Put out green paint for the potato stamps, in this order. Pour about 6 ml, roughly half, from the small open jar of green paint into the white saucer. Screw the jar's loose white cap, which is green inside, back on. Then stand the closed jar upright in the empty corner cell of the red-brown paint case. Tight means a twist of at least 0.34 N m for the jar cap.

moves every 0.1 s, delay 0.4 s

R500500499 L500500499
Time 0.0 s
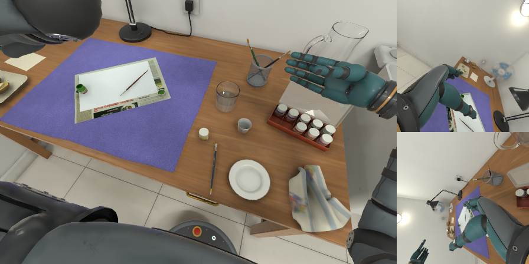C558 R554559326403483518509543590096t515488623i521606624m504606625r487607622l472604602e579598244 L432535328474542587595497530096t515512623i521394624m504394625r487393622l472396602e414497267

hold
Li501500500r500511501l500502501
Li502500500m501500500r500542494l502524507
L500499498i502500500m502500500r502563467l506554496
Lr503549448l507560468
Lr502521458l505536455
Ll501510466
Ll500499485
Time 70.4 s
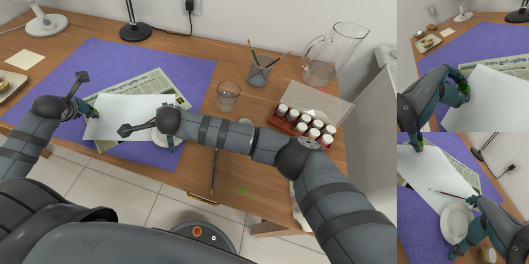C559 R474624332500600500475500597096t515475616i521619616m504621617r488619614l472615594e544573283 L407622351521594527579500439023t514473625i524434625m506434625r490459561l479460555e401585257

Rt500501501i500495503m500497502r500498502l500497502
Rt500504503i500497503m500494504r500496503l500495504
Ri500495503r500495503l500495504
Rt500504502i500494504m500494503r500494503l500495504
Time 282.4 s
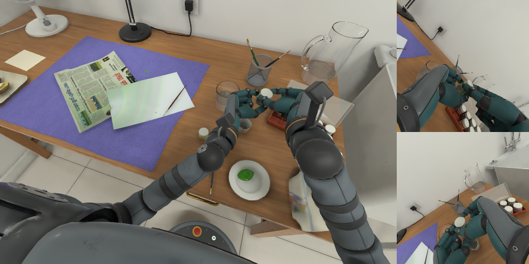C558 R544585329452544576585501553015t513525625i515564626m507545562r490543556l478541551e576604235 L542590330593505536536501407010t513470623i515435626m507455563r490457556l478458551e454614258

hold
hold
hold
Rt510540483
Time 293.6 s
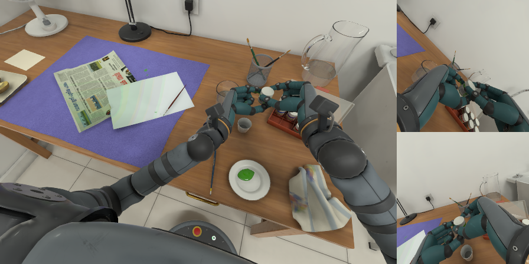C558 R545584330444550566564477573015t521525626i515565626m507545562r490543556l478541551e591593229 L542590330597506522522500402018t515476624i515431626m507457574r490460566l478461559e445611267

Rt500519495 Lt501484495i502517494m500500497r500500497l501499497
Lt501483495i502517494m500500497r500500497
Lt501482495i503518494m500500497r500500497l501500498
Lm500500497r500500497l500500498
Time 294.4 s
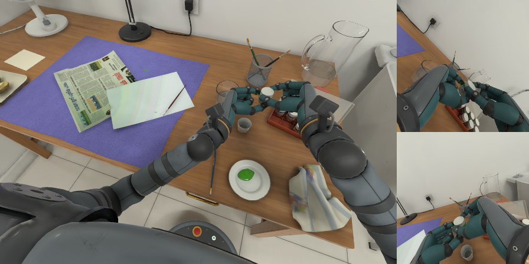C558 R545585329443550565564477573015t521525626i515565626m507545562r490543556l478541551e591593229 L542590330597506522522500402013t516473624i515435625m507456571r490460562l479460556e445611267

Rt500518496 Lm500500497r500499498l500499498
Rt500509498i501491498
Rt500499500i500501500
Lm500499498r500499499l500499499
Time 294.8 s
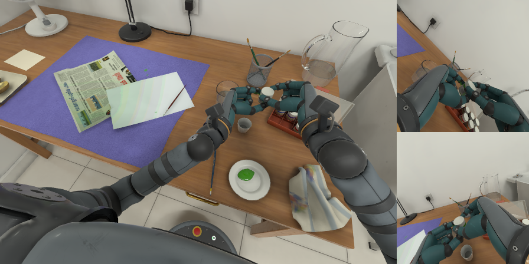C558 R545584329443550565564477573015t521525626i515565626m507545562r490543556l478541551e591593229 L542590330597506522522500402013t515473624i516435625m507456567r490460559l479460553e445611267

Rt500499500i500502500
Rt500499500i500502500
Rt500497500i500503500 Lt502482495r499498499
Rt497493499i500508499m500499505r500498503l500499501
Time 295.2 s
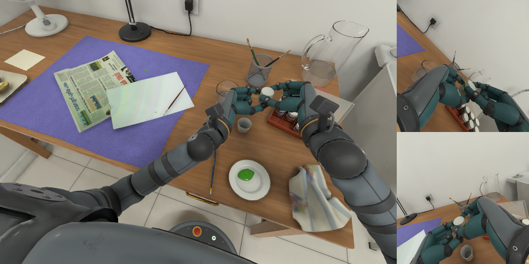C558 R545584329444550566564477573017t521524626i515566626m507545562r490543556l478541551e591593229 L542590330597506522522500402013t515473624i516435625m507456564r490459557l478459552e445611267

Rt495493499i500509499m500499506r500498506l501498505
Rt495497499i500506499m500500507r500498506l501499504
Rm500500506r500500502
Rt497501499m500500505r500500502l500500502
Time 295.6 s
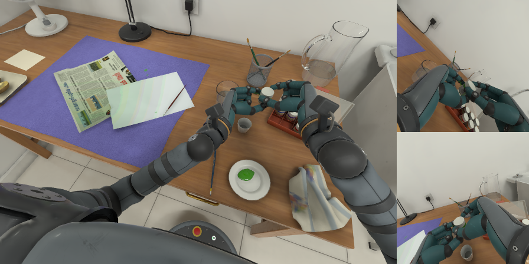C558 R545584330444550566564477573020t521521626i515569626m507545562r490543556l478541551e591593229 L542590330597506522522500402013t515473624i516435625m507455562r490458556l478458551e445611267

Rr500500502
R499500499500499501500t496501499m500500502r500499503
R500501499500499504500t496500500r500500502l500500502
R500501499501499508500r500500502
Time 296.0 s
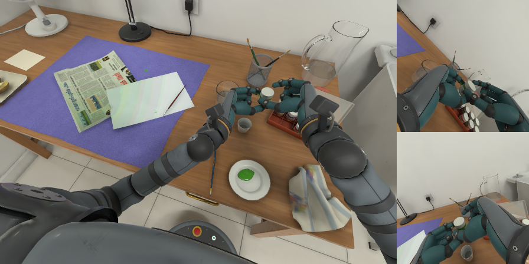C558 R545584330444550566565477573029t517516625i515577625m507544571r490540562l478540555e591593229 L542590330597506522522500402013t515473624i516435625m507455562r490457556l478458551e445611267

R500501499502499511500
R500501500502499513500i500499500l501500501
R500501500502498514500l501500501
R500501499502498514500 Lt504482495
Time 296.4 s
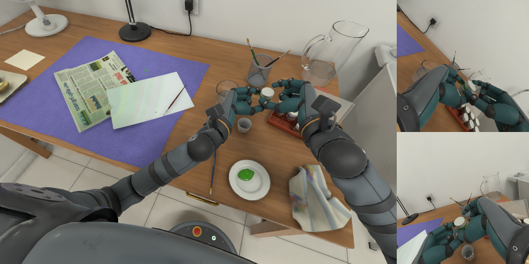C558 R545584330441548565565479574027t516518624i515577625m507543574r490540565l478540557e591593228 L542590330597506522522500402013t515473624i516435625m507455562r490457556l478458551e445611267

R499501499501499513500
R499501500501499511500
R499501500501499507500t500499500
Rt501500500
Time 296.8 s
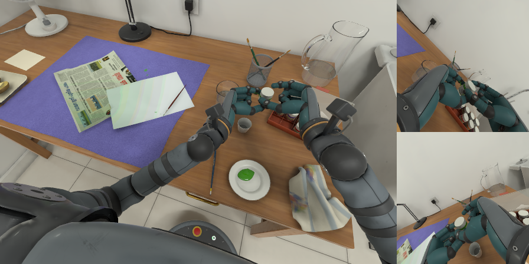C558 R545584330432534565566490574027t514518624i515576625m507543574r490540566l479539559e590595225 L542590330597506522522500402013t515473624i516435625m507455562r490457556l478458551e445611267

R499499499500500501500
Rt501500500
Rt501500500
hold
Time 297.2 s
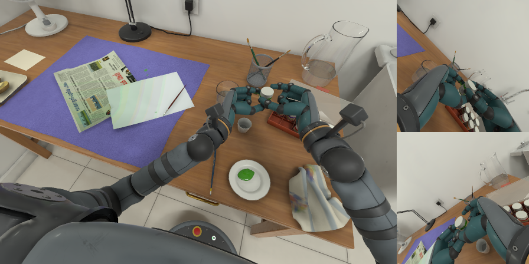C558 R545585330426522564565499576027t513517624i515576625m507543574r490540566l479540559e589597222 L542590330597506522522500402013t517473624i516435625m507455562r490457556l478458551e445611267

hold
hold
R498499500t500505500i500496500
hold
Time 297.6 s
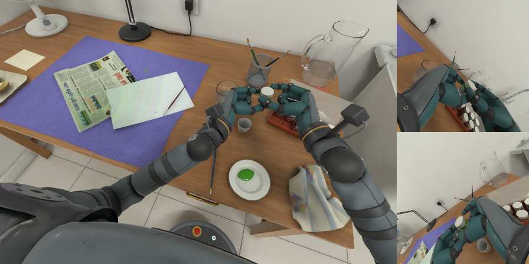C558 R545585330426521564565500576027t514517624i515576625m507543574r490540566l479540559e588597222 L542590330597506522522500402013t517474624i516435625m507455562r490457556l478458551e445611267

R499500499i500496500
Rt500504500i500496500
Ri500496500 Lt501482495
Rt500504500i500496500
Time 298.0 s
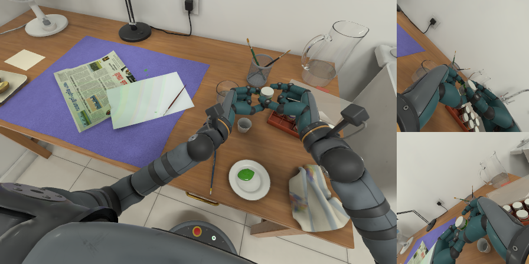C558 R544584330426521564565500576026t515518624i515575625m507543574r490540566l479540559e588597222 L542590330597506522522500402013t517474624i516435625m507455562r490457556l478458551e445611267

Rt500499500i500496500
Ri500496500
Rt500504499
Rt501512498i501491498m500500497r500500498l500500499
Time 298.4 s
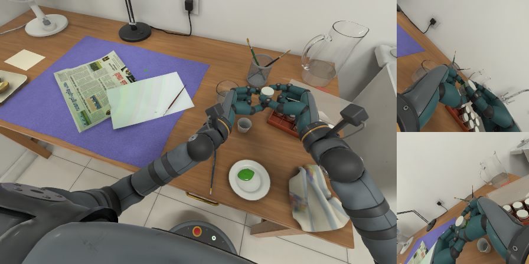C558 R544584330426521564565500576018t515523624i515570625m507543574r490540566l479540559e588597222 L542590330597506522522500402013t517473624i516435625m507455562r490457556l478458551e445611267

Rt501518496i502485495r500500497l500500497
Ri503484495m500500497r500500497
Rt502518496i503483495m500500497r500500497l501501498
Rm500500497r500500497l501501498
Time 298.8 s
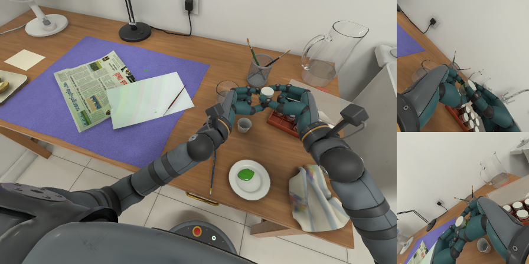C558 R544585330426521564565500576017t515523624i515567626m507543574r490540566l479540559e588597222 L542590330597506522522500402013t517473624i516435625m507455562r490457556l478458551e445611267

Ri502484495m500500497r500500497l500501498
Rm500500497r500500497l500500498
hold
Rt503528490i504473490m500500497r500501498l500501498 Lt501471490i504528489m500500501r500501501
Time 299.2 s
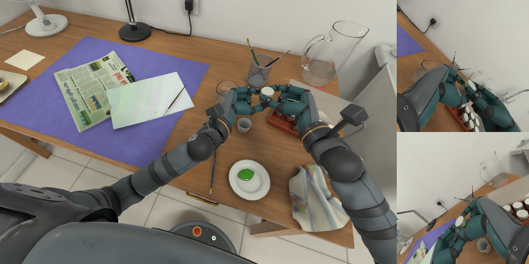C558 R544585330426521564565500576015t515525624i516566625m507544570r490540562l479540556e588597222 L542590330597506522522500402013t517473624i516435625m507455562r490457556l478458551e445611267

Rt504538484i506465483 Lt503462483i506536482
Ri506465483m500501498r500501498l500501498 Lt503462483
Rt504538483i506464482m500501498r499501499 Lt503461483i507537482r500499500
Rr499501499 Lt503462483
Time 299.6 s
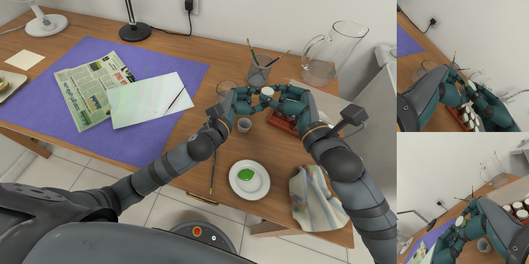C558 R544585330426521564565500576015t515525624i516566625m507544567r490540559l479541554e588597222 L542590330597506522522500402013t517473624i516435625m507455562r490457556l478458551e445611267

Ri506463482r500501499
hold
hold
R498499499501504500500
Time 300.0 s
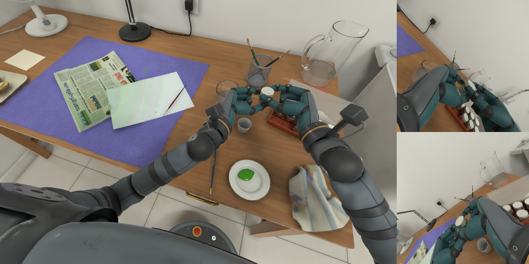C558 R544585330426521564565500576014t515526624i516566625m507545564r490541557l478542551e588597222 L542590330597506522522500402012t517472624i515436625m507455563r490457556l478458551e445611267

R498499498501508500500
R497499498501509499500
R498499498500509499500
R498499498500509500500
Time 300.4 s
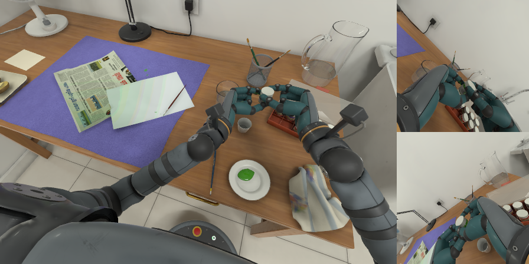C558 R544585330426521564565500576014t515527624i516566625m507545563r490542556l478542551e588597222 L542590330597506522522500402012t516472624i515435625m507455563r490457556l478458551e445611267

R498499498501509500500 Li508539480m500500499r500500499
R499499499t507536484r499501499e489505501
hold
hold
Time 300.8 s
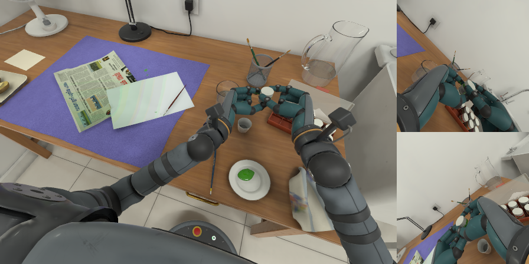C558 R544585330435521573575499567013t514527624i516567625m507545563r490542556l478542551e579604222 L542590330597506522522500402012t516472624i515435626m507455563r490457556l478458551e445611267

hold
R498499499500504500500
R498499498501507499500
R497499498501508499500
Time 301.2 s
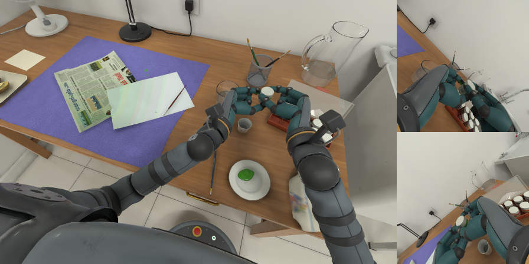C558 R544585330441521578579499561013t514528624i516567625m507545563r490543556l478542551e574607222 L542590330598506521521500402011t515471624i515434626m507455562r490457556l478458551e445611267

R498499498500509500500
R498499499501509500500
R498499499501508500500
Lt504462483i508540480
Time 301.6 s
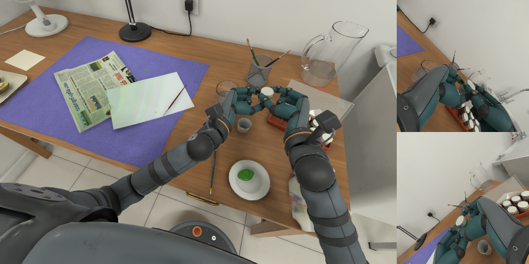C558 R544585330444520580582498557013t514528624i516567626m507545563r490543556l478542551e571608222 L542590330598506521521500402011t515471624i515434626m507455562r490457556l478458551e445611267

hold
hold
Rt509535485i506462482
hold
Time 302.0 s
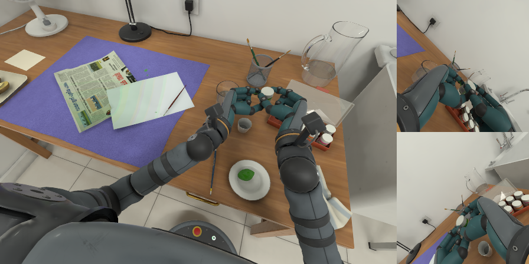C558 R544585330455520587588498547013t513528623i516568626m507545563r490543556l478542551e561612222 L541590330597506521522500402011t515471624i515435626m507455562r490457556l478458551e445611267

hold
hold
hold
hold
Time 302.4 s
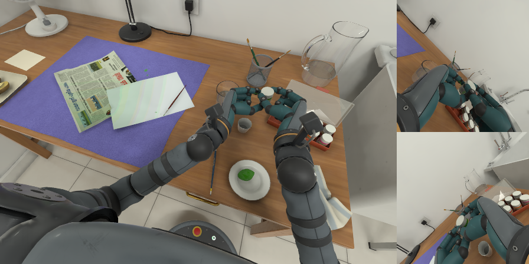C558 R544585330455520587589498546013t513528623i516568626m507545563r490543556l478542551e560612222 L541590330597506522522500402010t515470624i515434626m507455562r490457556l478458551e445611267

hold
hold
hold
Rt508532487i506465484 Lt503473490i505530488
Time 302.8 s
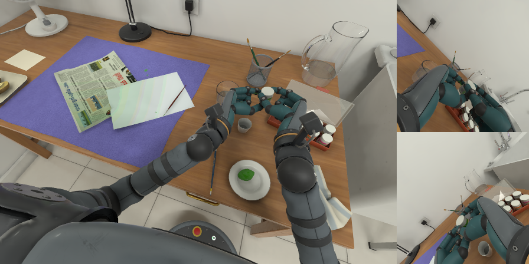C558 R544585330455520587589498546013t514528623i516568626m507545563r490543556l478542551e561612222 L541590330597506522522500402010t515470624i515434626m507455562r490457556l478458551e445611267

Rt508526491i505470488 Lt501492498i501509498
Rt508522493i504474491 Lt500501500i500499500
Rt507519494i504477492 Lt500501500i499499500
Rt505517495i503479493 Lt500501500i500499500
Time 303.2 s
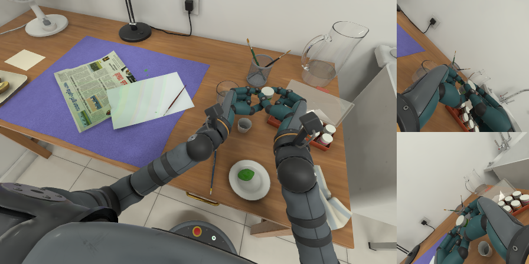C558 R544585330455520587589498546013t514528623i516568626m507545563r490543556l478542551e561612222 L541590330597506522522500402010t515470624i515434626m507455562r490457556l478458551e445611267

Rt502516496i503481494 Lt500501500i500499500
Rt499516496i503482495 Lt499505499i500495499m500501502r500501502l500501501
Rt499516496i503483495 Lt500509500i500492499m500501506r500502504l500502504
Rt498515496i502484495 Lt500507500i500495499r500503505l501503504
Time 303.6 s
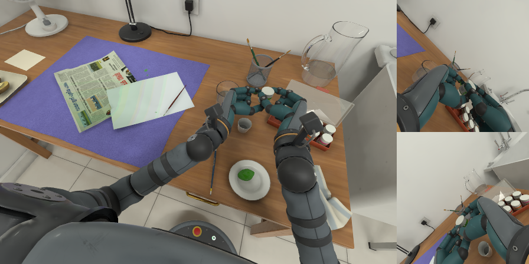C558 R544585330455520587589498546014t518527624i515568626m507545563r490543556l478542551e561612222 L541590330597506522522500402015t515473624i515432626m507455562r490457556l478458551e445611267

Lt500503501m499500506r500501506l501501505
Ri502485496 Li500501500m499500506
Lm500500505r500500504l501500503
Lm500500503l500500502
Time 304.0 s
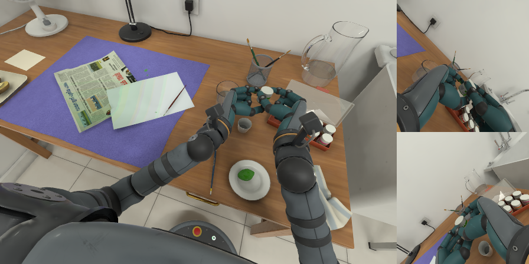C558 R544585330455520587589498546015t519526624i515567625m507545563r490543556l478542551e560612222 L542590330597506522522500402022t515478624i515427626m507456565r490458558l478459552e445611267

Rt500514497 Lr500500502l500500502
Lm500500501r500500501
hold
hold
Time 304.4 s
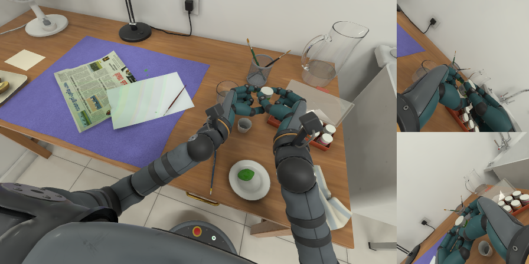C558 R544585330455520587589498546015t517526624i515567625m507545563r490543556l478542551e560612222 L542590330597506522522500402025t515481625i515425625m506457573r490459564l479461557e445611267

hold
hold
hold
hold
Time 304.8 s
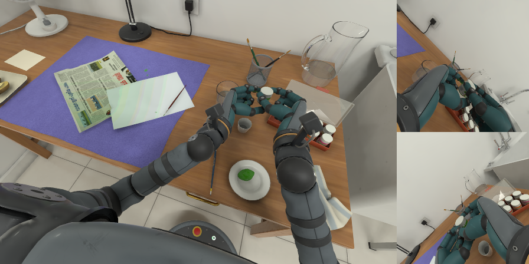C558 R544585330455520587589498546015t517526625i515567625m507545563r490543556l478542551e560612222 L542590330597506522522500402025t515481625i515425625m506457574r490460566l478461559e445611267

hold
Rt499514496i503484495
hold
hold
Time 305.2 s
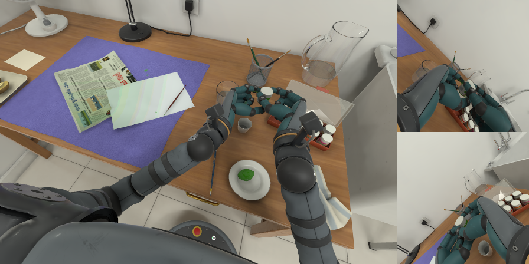C558 R544585330455520587589498546015t517526625i515567625m507545563r490543556l478542551e560612222 L542590330597506522522500402025t515481625i515425625m506457574r490460566l478461559e445611267

hold
hold
hold
Rt502516496i502486496
